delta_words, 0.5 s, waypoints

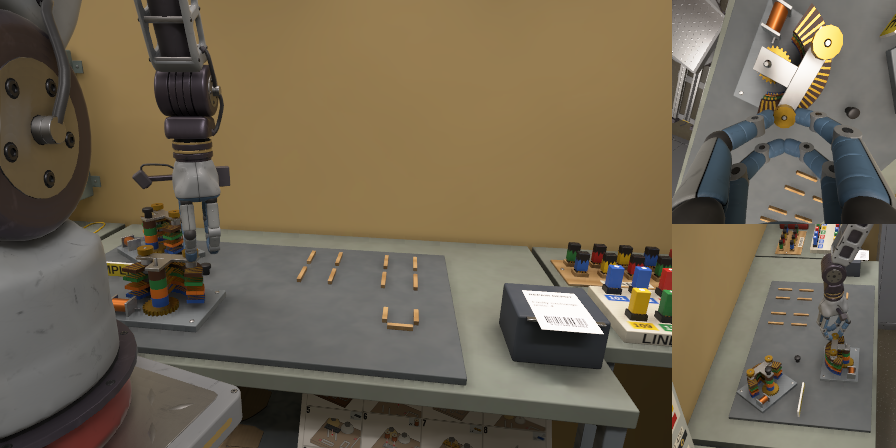R -221 274 714, 0 100 -1, -36 0 93, 18, tips 18 -16 146, 18 18 147, -18 5 142, -18 -5 142. Base. Camera 388, 0 31 95, 100 -1 0

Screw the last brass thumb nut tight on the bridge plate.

R right 1 near 7 cw 23 close 15t500527486i500460476m500476485r500524485 B500500500
